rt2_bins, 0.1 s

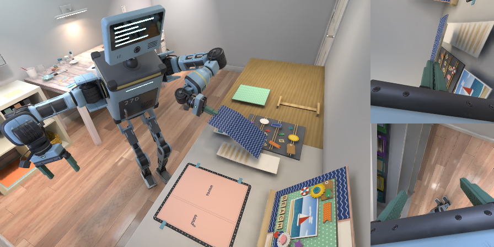R 463 -496 172, 22 13 -97, -47 -85 -23, 110. L 571 226 186, 89 39 -24, -22 -10 -97, 2. Base. Camera 1202 -345 819, -66 40 -63, 57 82 -7

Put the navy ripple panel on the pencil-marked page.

0 128 128 128 128 128 128 0 128 128 128 128 128 128 251 134 118 128
